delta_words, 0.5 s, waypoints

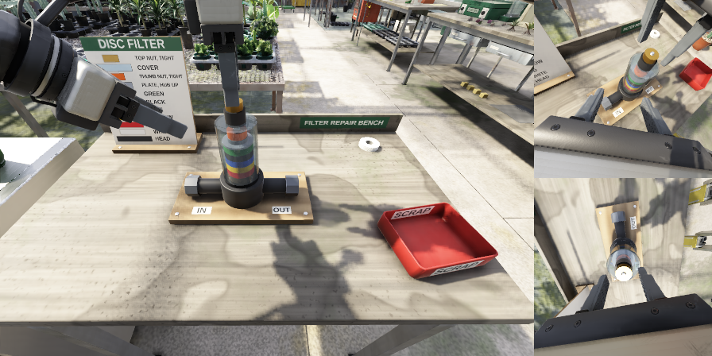R -54 137 347, 0 100 0, 8 0 -100, 52. L -154 164 300, 49 71 50, 71 0 -70, 65. Base. Head 0 43. Camera 390, 0 69 73, 100 0 0

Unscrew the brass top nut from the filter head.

R down 16 tipaway 0 L right 0 B500500500
